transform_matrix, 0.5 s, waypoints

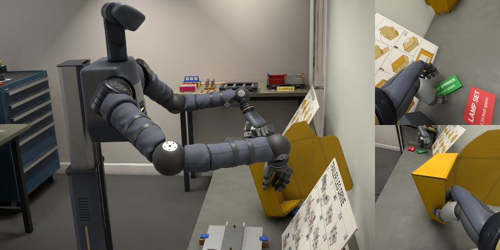R 552 -236 116, -32 18 -93, 49 87 0, 0, tips 16 41 124, 22 53 126, 4 53 125, -13 51 122, -27 50 109. L 549 380 59, 0 0 -100, -60 80 0, 64, tips 15 -7 124, 21 -86 125, 4 -86 126, -12 -87 122, -27 -89 109. Base. Camera 447 -1646 736, -9 96 -28, 100 8 -6
right matrix: -0.808 0.495 -0.319 0.552 0.461 0.869 0.180 -0.236 0.367 -0.002 -0.930 0.116; gripper: 0.000; thumb: 0.016 0.041 0.124; index: 0.022 0.053 0.126; middle: 0.004 0.053 0.125; ring: -0.013 0.051 0.122; little: -0.027 0.050 0.109
left matrix: -0.802 -0.597 0.000 0.549 -0.597 0.802 -0.002 0.380 0.001 -0.001 -1.000 0.059; gripper: 0.064; thumb: 0.015 -0.007 0.124; index: 0.021 -0.086 0.125; middle: 0.004 -0.086 0.126; ring: -0.012 -0.087 0.122; little: -0.027 -0.089 0.109
base: 0.000 0.000 0.000

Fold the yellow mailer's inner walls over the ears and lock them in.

right matrix: -0.817 0.502 -0.284 0.546 0.476 0.865 0.158 -0.232 0.325 -0.006 -0.946 0.116; thumb: 0.020 0.076 0.103; index: 0.019 0.031 0.115; middle: 0.004 0.043 0.120; ring: -0.012 0.046 0.119
left matrix: -0.802 -0.597 0.000 0.548 -0.597 0.802 -0.002 0.380 0.001 -0.002 -1.000 0.060
